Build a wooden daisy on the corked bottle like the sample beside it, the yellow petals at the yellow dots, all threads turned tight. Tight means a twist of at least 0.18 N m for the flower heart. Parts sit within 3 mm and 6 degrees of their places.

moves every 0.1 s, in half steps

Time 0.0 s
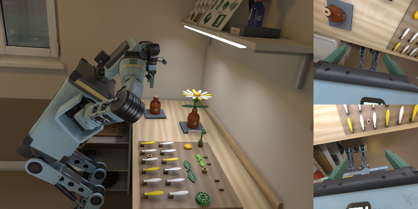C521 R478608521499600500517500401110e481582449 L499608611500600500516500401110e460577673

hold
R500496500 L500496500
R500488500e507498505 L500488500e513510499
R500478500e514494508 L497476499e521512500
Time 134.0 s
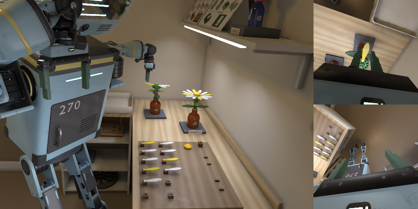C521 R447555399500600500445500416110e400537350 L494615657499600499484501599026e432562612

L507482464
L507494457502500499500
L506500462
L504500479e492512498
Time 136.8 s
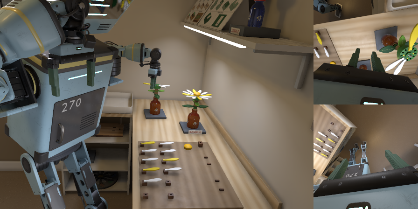C521 R449555406500600500449500414110e405537354 L506618620500600501533499594034e428563619

L537524381497560499500e541508511
L534526380497560499500e547508512
L530526381498560501500e560506511
L527526380498560501500e572506511
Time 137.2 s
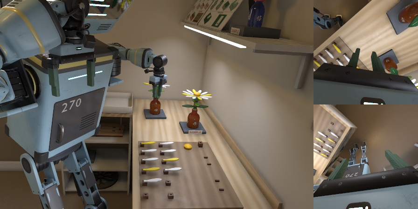C521 R449555406500600500449500414110e405537354 L512623594499600501571500570034e438564621

L527528380497560499500e583506507
L524530379497560499500e594504503
L518532380500560500500e606504496
L518530380500560500500e617506487
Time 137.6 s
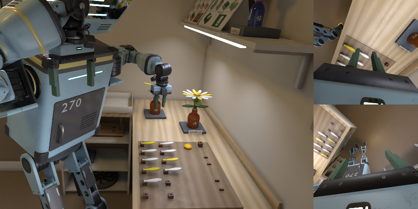C521 R449555406500600500449500414110e405537354 L517630567500600501595500532034e459565622

L517532379498562501500
L514532381498560501500
L511532380497560499500
L508534379497560499500
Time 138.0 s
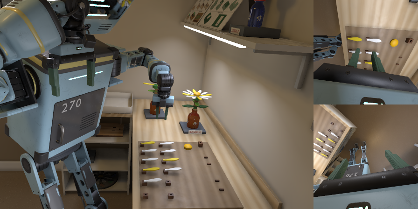C521 R449555406500600500449500414110e405538354 L519637541500600500599500487034e487566613

L506536380498560501500
L505536379498560501500
L503538378498560501500e613514392
L501538379499560498500
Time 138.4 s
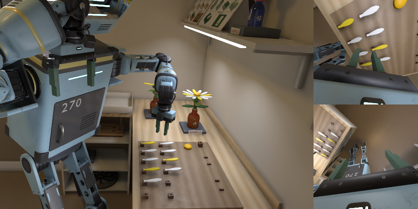C521 R449555406500600500449500414110e405537354 L519645515500600500584501445034e513570593

L499536380499560498500
L495540380498560501500
L495538380498560501500
L493538381498560501500e541524372
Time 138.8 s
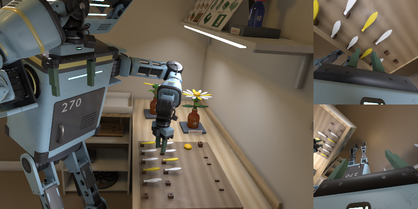C521 R449555406500600500449500414110e405537354 L518653489500600500552501414034e528575566

L491540382497558499500e529522372
L491538389499554498500e518522380
L490538404500548500500e507524396
L492538431498534501500e498524425
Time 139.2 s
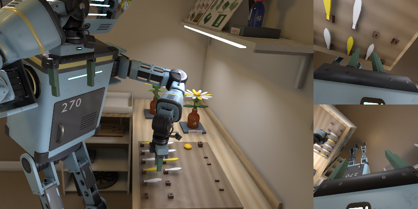C521 R449555406500600500449500414110e405537354 L515661467500600500516500401034e532580540

L495540459498520501500e496524454
L496532481500510500500e496518477
L501518495
hold
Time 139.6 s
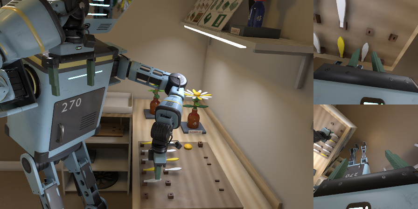C521 R449555406500600500449500414110e404537355 L515667463500600501509501400034e531584533

L498504501
hold
hold
hold
L498510501
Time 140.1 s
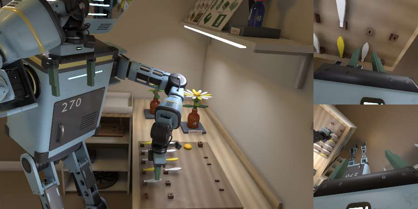C521 R449555406500600500449500414110e404537355 L515667463500600500510500400034e531584533

L497524502
L497536502
L498536501
L498530501
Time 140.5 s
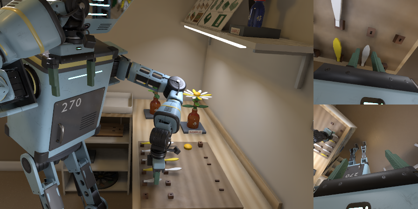C521 R449555406500600500449500414110e404537355 L514674463500600501510501400034e530588532

L499518498
L499508498
L500502500
hold
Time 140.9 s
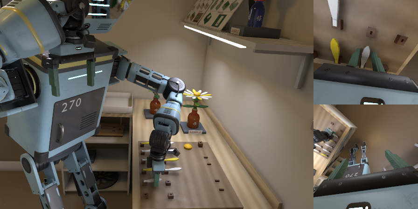C521 R449555406500600500449500414110e404537355 L514676463500600500510500400034e529590532

L501500502500500500475
L500500500
hold
hold
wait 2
